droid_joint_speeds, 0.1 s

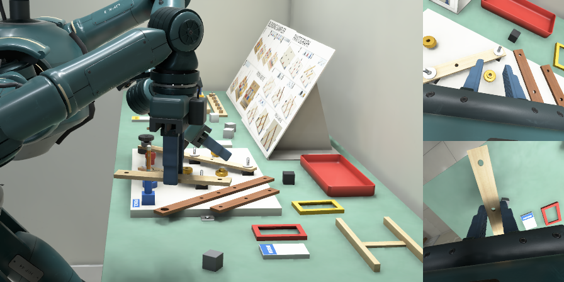R joints 107 91 -82 120 -77 113 -133, 307 -411 139, -1 -1 -100, 25 97 -1, 24. L joints 121 -2 -121 120 66 -87 -39, 427 24 53, 75 24 -61, 30 -95 -1, 35. Torso joints 243. Base. Camera 260 -1401 442, 10 96 -25, 100 -10 2

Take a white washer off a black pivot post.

[0.00, 0.00, 0.00, 0.00, 0.00, 0.00, 0.00, 0.83, 0.00, 0.00, 0.00, 0.00, 0.00, 0.00, 0.00, 0.68, 0.000, 0.000, 0.000, 0.00]
